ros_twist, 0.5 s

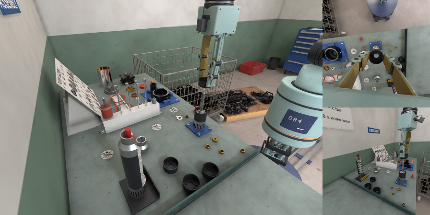R 553 -389 270, 1 0 -100, 57 82 1, 57. Base. Camera 1116 -163 508, -64 -53 -55, -63 78 -1

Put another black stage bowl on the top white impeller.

twist: {linear: {x: -0.003, y: 0.000, z: -0.018}, angular: {x: 0.00, y: 0.00, z: 0.00}}
gripper: {position: 0.052}
cmd_vel: {linear: {x: 0.000, y: 0.000}, angular: {z: 0.000}}
